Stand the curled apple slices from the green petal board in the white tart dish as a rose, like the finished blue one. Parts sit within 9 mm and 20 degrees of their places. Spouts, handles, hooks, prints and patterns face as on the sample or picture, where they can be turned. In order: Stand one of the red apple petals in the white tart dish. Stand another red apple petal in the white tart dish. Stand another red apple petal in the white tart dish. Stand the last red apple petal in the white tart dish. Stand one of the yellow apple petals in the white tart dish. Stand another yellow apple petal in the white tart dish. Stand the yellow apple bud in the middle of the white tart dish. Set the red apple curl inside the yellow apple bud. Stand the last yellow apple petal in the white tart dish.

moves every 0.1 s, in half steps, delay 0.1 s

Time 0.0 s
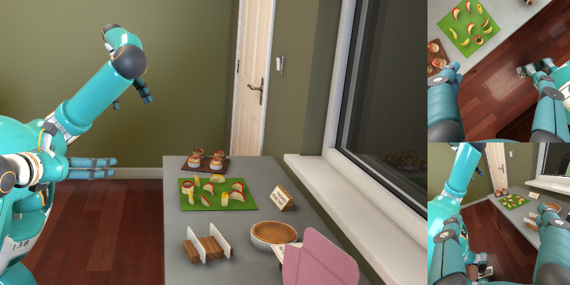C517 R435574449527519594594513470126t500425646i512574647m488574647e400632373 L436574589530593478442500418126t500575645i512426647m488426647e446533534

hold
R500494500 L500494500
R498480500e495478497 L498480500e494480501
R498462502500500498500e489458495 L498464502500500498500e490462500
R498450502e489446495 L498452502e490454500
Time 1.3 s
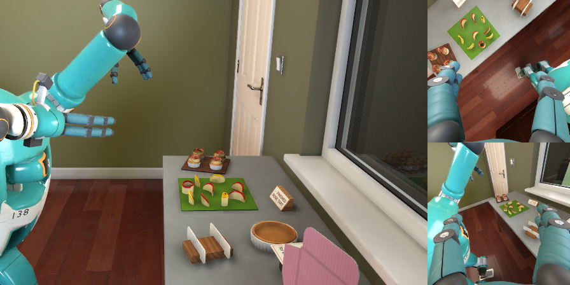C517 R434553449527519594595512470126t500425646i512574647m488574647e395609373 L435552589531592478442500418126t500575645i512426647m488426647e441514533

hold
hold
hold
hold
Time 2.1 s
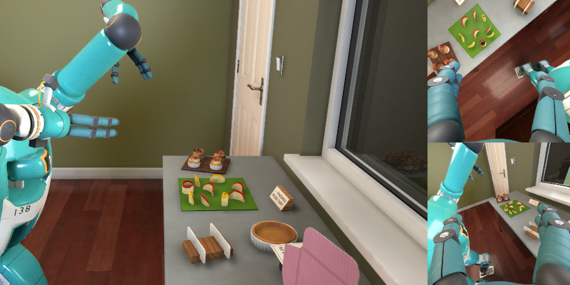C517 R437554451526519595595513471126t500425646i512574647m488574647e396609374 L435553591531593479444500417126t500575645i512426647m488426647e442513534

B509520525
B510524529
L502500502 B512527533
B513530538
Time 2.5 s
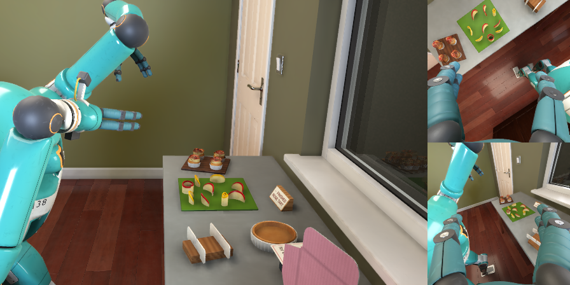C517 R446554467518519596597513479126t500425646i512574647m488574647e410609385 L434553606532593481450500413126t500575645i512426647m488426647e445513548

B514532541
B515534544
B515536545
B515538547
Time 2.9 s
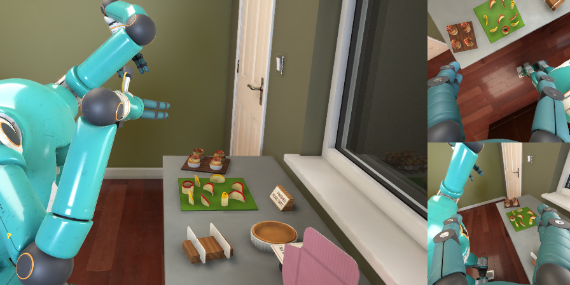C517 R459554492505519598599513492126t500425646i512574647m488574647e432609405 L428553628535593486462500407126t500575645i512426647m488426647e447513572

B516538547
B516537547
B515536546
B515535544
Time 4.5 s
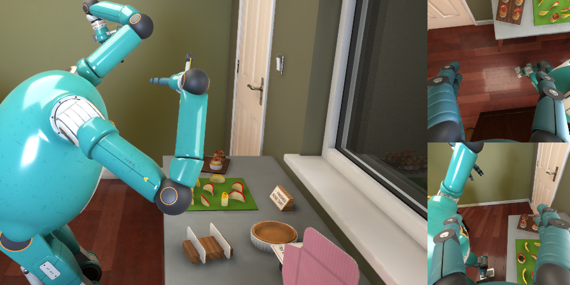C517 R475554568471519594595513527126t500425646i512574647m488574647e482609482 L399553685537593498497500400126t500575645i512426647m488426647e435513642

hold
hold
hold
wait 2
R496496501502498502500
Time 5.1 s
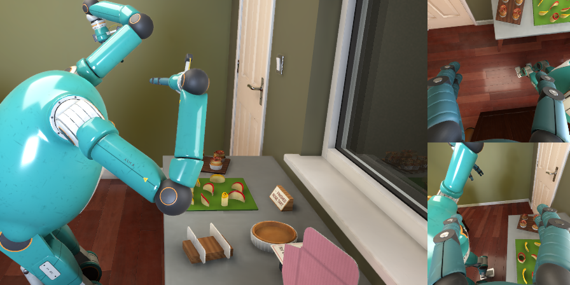C517 R475553568471519594595513527126t500425646i512574647m488574647e482609482 L399553685537593499497500400126t500575645i512426647m488426647e435513642

R489490504503496503500e502498500
R482482506507492506500e502494498
R474476508508490510500e504492499
R469470510511486513500e504492501
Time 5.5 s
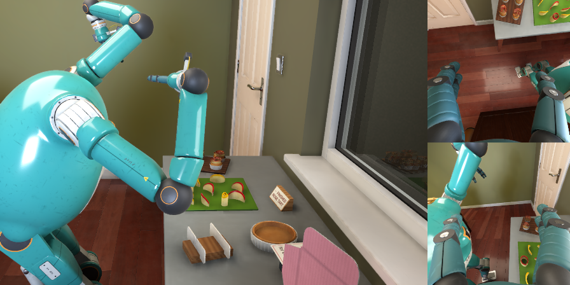C517 R472551569468516593594515530126t500425646i512574647m488574647e482608482 L399553685537593498497500400126t500575645i512426647m488426647e435513642

R463462510515484518500e506492501
R459454509516482522500e506490501
R457448507515480526500e508488502
R458442505516478530500e508484502
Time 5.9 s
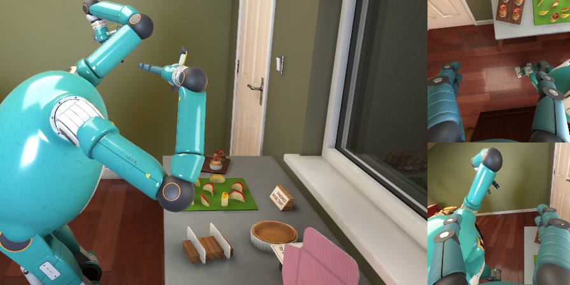C517 R464543571456502590587523543126t500425646i512574647m488574647e484606482 L399553685537593498497500400126t500575645i512426647m488426647e435513642

R460438503516478536500e506486501
R467434503516478540500e508486502
R475432503514478546500e508484502
R487432505511480552500e508484502
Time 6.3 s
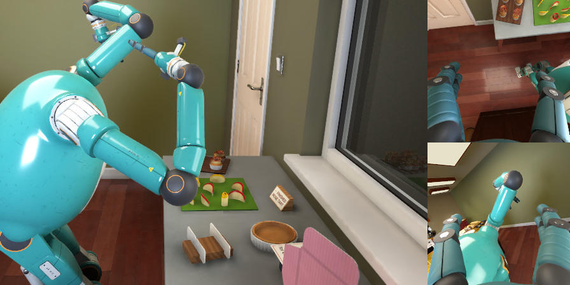C517 R455528572444478580571539559126t500425646i512574647m488574647e485602482 L399553685537593499497500400126t500575645i512426647m488426647e435513642

R500432508508482557500e508480502
R517438514503486562500e508480502
R532448521497488567500e508480500
R546460533495492571500e508478500
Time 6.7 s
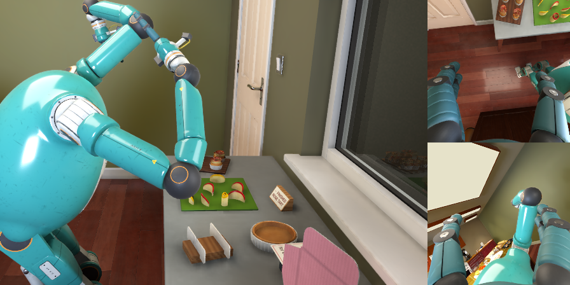C517 R455513573450451571540560570126t500425646i512574647m488574647e487597483 L399553685537593498497500400126t500575645i512426647m488426647e435513642

R560476542490496572500e508476500
R571496551482500574500e506476499
R577520558475504574500e504476499
R579544561471508574500e504474499
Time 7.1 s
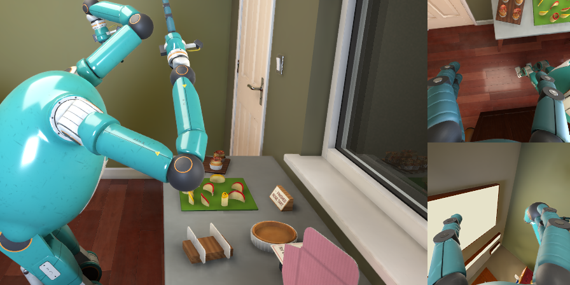C517 R469507583479437575499577564126t500425646i512574647m488574647e489592483 L399553685537593498497500400126t500575645i512426647m488426647e435513642

R581568561465512572500e505474497
R577592558460516569500e505474497
R569614548455518566500e503472495
R558632535452520561500e502472492
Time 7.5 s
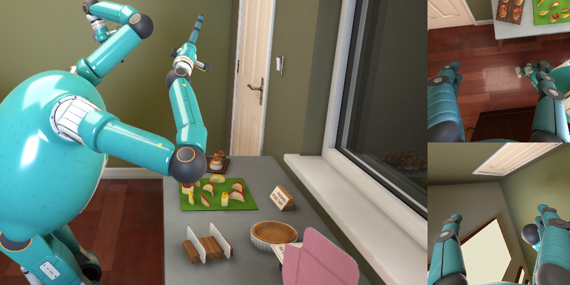C517 R487522597515457589460580545126t500425646i512574647m488574647e490587483 L399553685537593499497500400126t500575645i512426647m488426647e435513642

R547642521449524556500e503472495
R534646503446524551500e503472497
R526650485444524549500e501474496
R513644468445524543500e501476496
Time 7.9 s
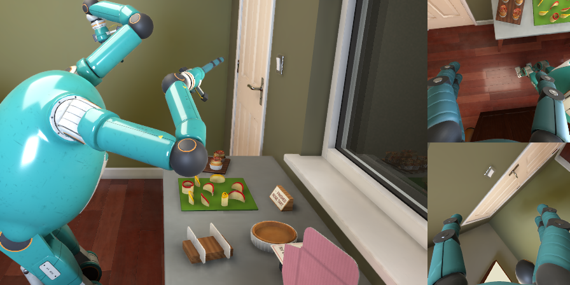C517 R497555601539505592433570525126t500425646i512574647m488574647e491582482 L399553685537593499497500400126t500575645i512426647m488426647e435513642

R502634455444522539500e502478498
R496622446445520535500
R489608438448518529500
R484594433452516524500
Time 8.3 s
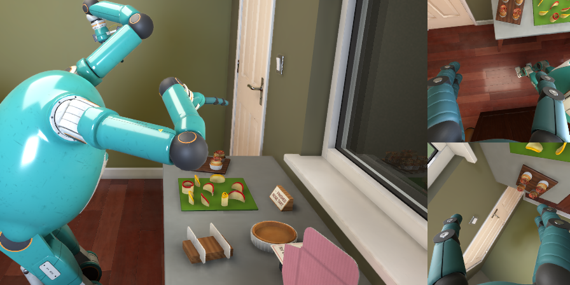C517 R499585592545553572417554512126t500425646i512574647m488574647e491577481 L399553685537593499497500400126t500575645i512426647m488426647e435513642

R482578433454514521500
R482564434459512518500
R483550439464512515500
R485538447468510513500
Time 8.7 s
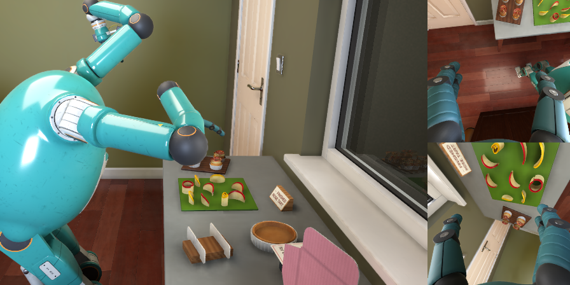C517 R494604576540580545410543504126t500425646i512574647m488574647e490574480 L399553685537593498497500400126t500575645i512426647m488426647e435513642

R487528458475506511500
R491520467482504506500
R495512476487502503500
R496506489493502503500
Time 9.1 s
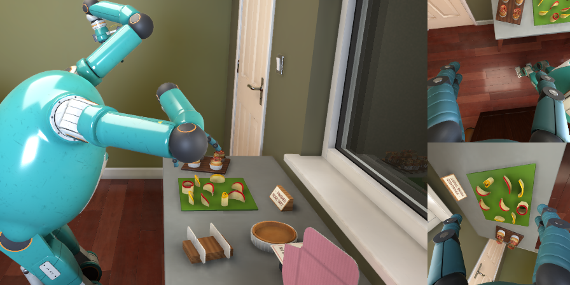C517 R492611566536589527407537501126t500425646i512574647m488574647e490573479 L399553685537593498497500400126t500575645i512426647m488426647e435513642

hold
hold
R502502500500498502500t500502500i500498500m500498500
R502506500498496502500t500511500i500489500m500489500
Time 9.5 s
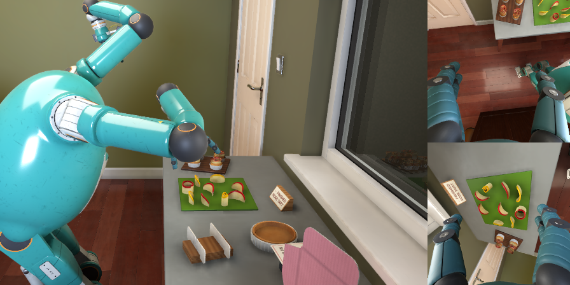C517 R491612564535591523407536501126t500425646i512574647m488574647e490572480 L399553685537593498497500400126t500575645i512426647m488426647e435513642

R503512503497496503500t500512500i500488500m500488500
R505520505496494507500t500511500i500489500m500489500
R507526504494490509500t500508499i500490499m500490499
R509526504494490509500t500506500i500489500m500489500
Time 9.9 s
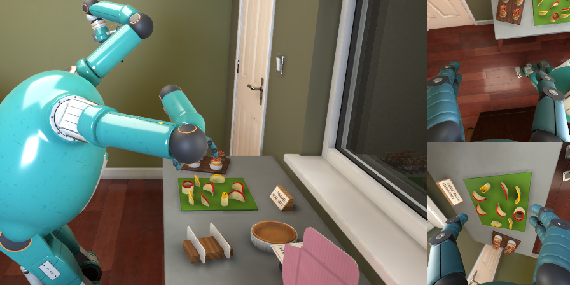C517 R492615565531592523406533497108t500437646i512562647m488562647e490574480 L399553685537593498497500400126t500575645i512426647m488426647e435513642

R509526506494490509500t500505500i500489500m500489500
R507528506494490509500t500506500i500488500m500488500
R507530506496488509500t500507500i500489500m500489500
R509528506495488511500t500508500i500489500m500489500
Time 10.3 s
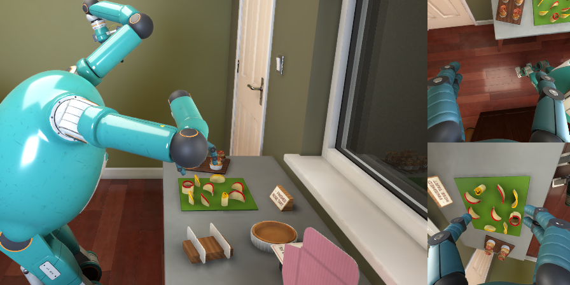C517 R493621566523595520404526488088t500444646i512549647m488549647e491577481 L399553685537593498497500400126t500575645i512426647m488426647e435513642

R509528504495490511500t500508500i500488500m500488500
R507530504496490509500t500509500i500488500m500488500
R507530504496488509500t500509500i500488500m500488500
R509528506496488509500t500509500i500488500m500488500
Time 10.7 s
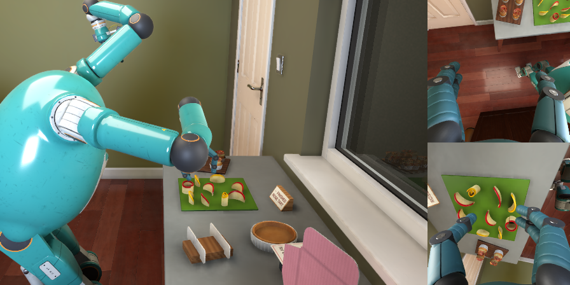C517 R495627567513597519404517479066t500453646i512536647m488536647e491580482 L399553685537593498497500400126t500575645i512426647m488426647e435513642

R509528506496488509500t500510500i500488500m500488500
R507528504496490509500t500512500i500487500m500487500
R507528504497490512500t500512500i500489500m500489500
R509528506497488512500t500513500i500494500m500494500
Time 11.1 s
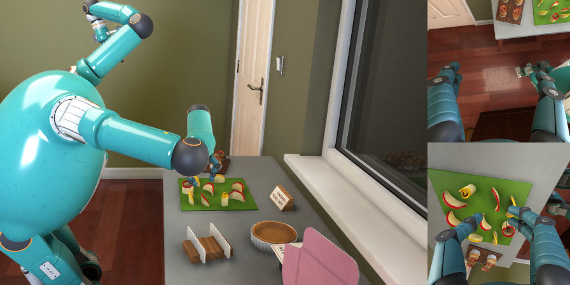C517 R496634568504599516405509470040t500465646i512522647m488522647e491583484 L399553685537593498497500400126t500575645i512426647m488426647e435513642

R507526506498490508500t500513500i500496500m500496500
R505522505499492506500t500507499
R503514503499494506500i500496499m500496499
R504508501t500504500i500499500m500499500
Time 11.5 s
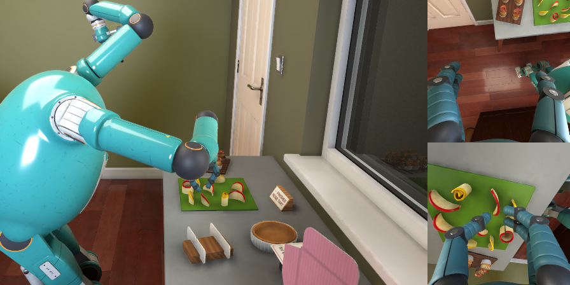C517 R498639569496599515407502463019t500479646i512515647m488515647e492586486 L399553685537593498497500400126t500575645i512426647m488426647e435513642

Rt500503499i500498499m500498499
R500502500500500500500t500506499i500497499m500497499
Rt500503500i500501500m500501500
Rt500502500i500499500m500499500
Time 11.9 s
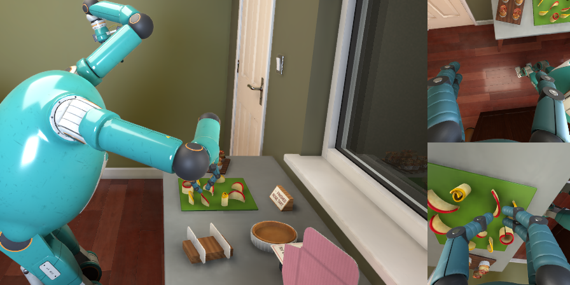C517 R498640569494599515408500462013t500483645i512513646m488513646e492587486 L399553685537593498497500400126t500575645i512426647m488426647e435513642

Rt500500501i500502501m500502501
R500506500500500502500
R500514502
R500518502i500501500m500501500
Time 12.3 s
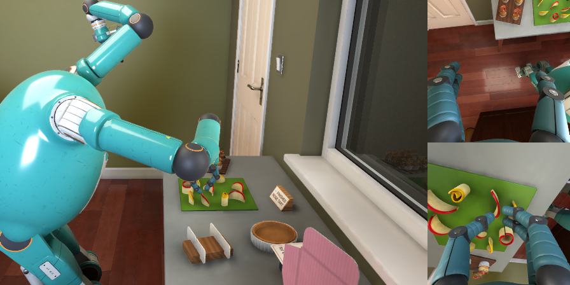C517 R498641569493599514408499462013t500484645i512514647m488514647e492587487 L399553685537593498497500400126t500575645i512426647m488426647e435513642

R500518500
R500518498
R500518498
R500514500
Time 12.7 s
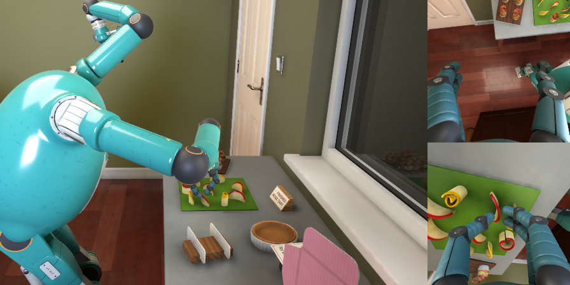C517 R498645569493599514408499461013t500484646i512514647m488514647e491589487 L399553685537593498497500400126t500575645i512426647m488426647e435513642

R500508500
R500504500
hold
hold
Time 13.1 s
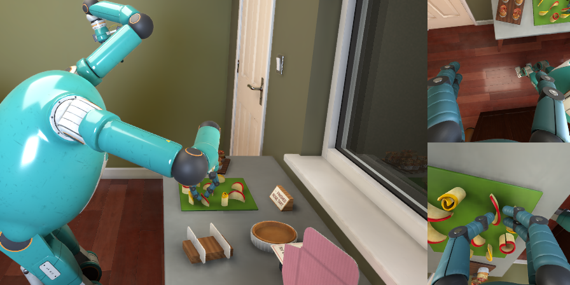C517 R498647569493599514408499461013t500484646i512515647m488515647e491590487 L399553685537593498497500400126t500575645i512426647m488426647e435513642

hold
Rt500505500i500495500m500495500
hold
Rt500505500i500495500m500495500
Rt500505500i500494500m500494500
Rt500505500i500494500m500494500
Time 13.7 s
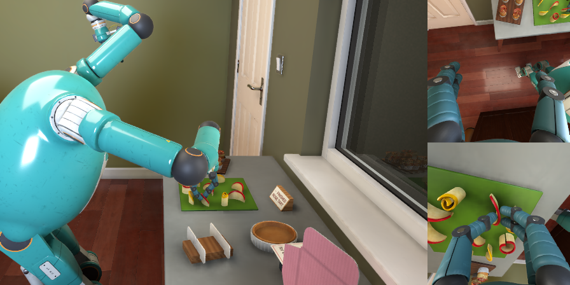C517 R498647569493599514408499461004t500489646i512510647m488510647e491590487 L399553685537593498497500400126t500575645i512426647m488426647e435513642

Rt500505500
Rt500502499i500499499m500499499
hold
hold
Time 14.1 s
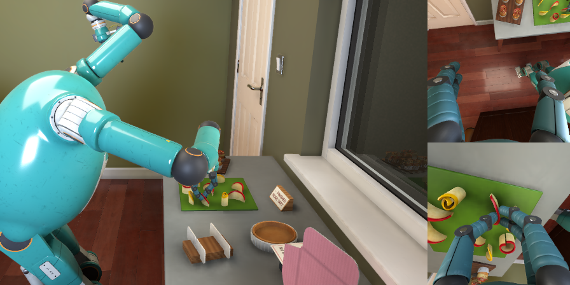C517 R498647569493599514408499461000t500490646i512508647m488508647e491590487 L399553685537593498497500400126t500575645i512426647m488426647e435513642

hold
hold
R500490500
R500478500
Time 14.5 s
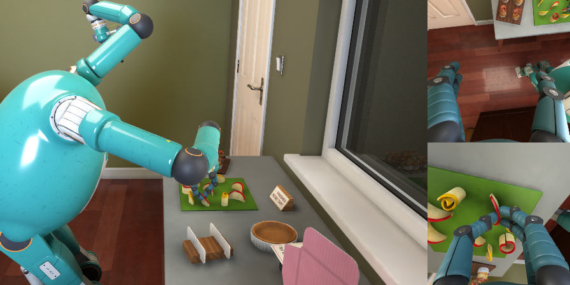C517 R498647569493599514408499461001t500491646i512508647m488508647e491590487 L399553685537593498497500400126t500575645i512426647m488426647e435513642

R500460500
R500448498500502500500
R508446493500508502500
R516456483498516502500
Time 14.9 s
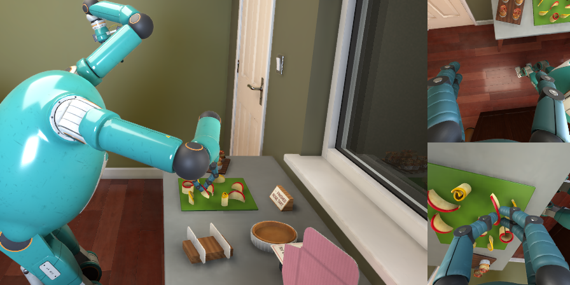C517 R498638569493599515407499463001t500491646i512508647m488508647e492587486 L399553685537593498497500400126t500575645i512426647m488426647e435513642

R532474466498526500500
R544492450498534500500
R555504438498538500500
R562506432498538500500
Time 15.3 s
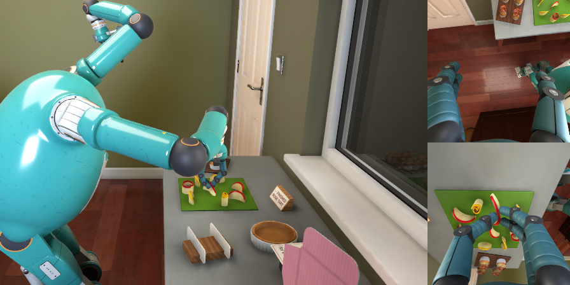C517 R506633560496599514401499483001t500491646i512508647m488508647e490582481 L399553685537593498497500400126t500575645i512426647m488426647e435513642

R567508429498538500500
R567508429500538498500
R565508428500538498500
R566510426500538498500
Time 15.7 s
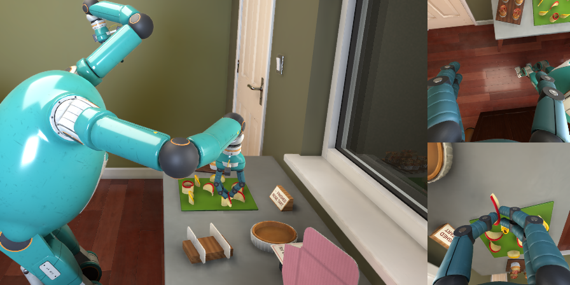C517 R521635545501599514401499513001t500491646i512508647m488508647e485579472 L399553685537593498497500400126t500575645i512426647m488426647e435513642

R565508428500536498500e485486476
R563508430500536498500e488486481
R559506437500538498500
R549506445500536498500
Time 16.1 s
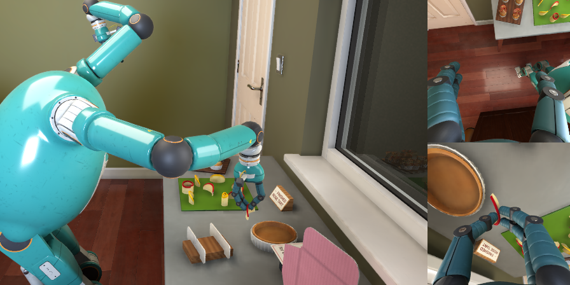C517 R535637529505599513408500540001t500491646i512508647m488508647e482577466 L399553685537593498497500400126t500575645i512426647m488426647e435513642

R535504463502530498500
R521504478502522498500
R508502490
hold
